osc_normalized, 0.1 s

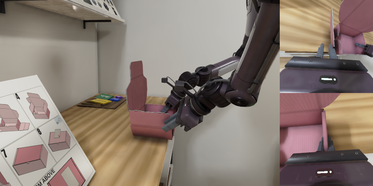R 458 -97 825, 56 9 -82, 16 -99 0, 9. L 343 200 890, 73 -23 -64, 6 -92 40, 17. Base. Camera 167 857 1137, 38 -90 -20, -92 -39 2

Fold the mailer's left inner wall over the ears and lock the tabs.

[0.000, 0.000, 0.000, 0.000, 0.000, 0.000, 1.00, 0.001, -0.010, 0.009, -0.035, 0.027, 0.092, 0.67, 0.000, 0.000, 0.000]
